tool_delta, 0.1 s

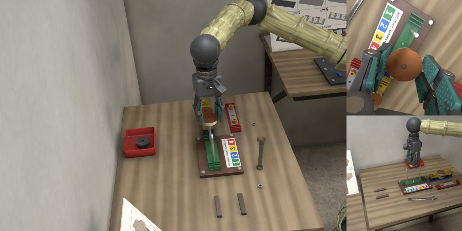R 30 777 1125, -1 100 -1, -97 -1 -24, 50. Camera 951, -6 56 83, 99 11 0

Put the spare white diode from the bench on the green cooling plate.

R499499506500499494490
